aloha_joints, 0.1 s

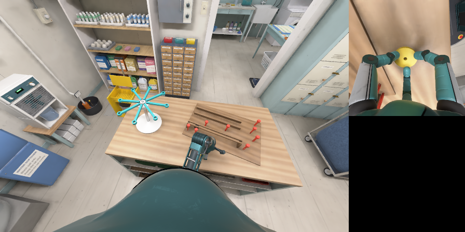R joints 20 3 115 -24 -85 -145, 398 -163 809, 0 0 -100, -51 86 0, 39, tips 0 -27 151, 23 13 150, -25 14 151. Torso joints 655. Base. Head 3 52. Camera 104 5 1543, 62 4 -79, 6 -100 0
[0.348, 0.050, 1.999, -0.423, -1.483, -2.535, 0.26, 0.000, -0.027, 0.151, 0.023, 0.013, 0.150, -0.025, 0.014, 0.151, 0.655, 0.000, 0.000, 0.000, 0.059, 0.905]

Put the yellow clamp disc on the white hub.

[0.347, 0.062, 2.031, -0.423, -1.526, -2.555, 0.16, 0.000, -0.002, 0.139, -0.006, -0.003, 0.133, 0.005, -0.003, 0.134, 0.655, 0.000, 0.000, 0.000, 0.058, 0.905]
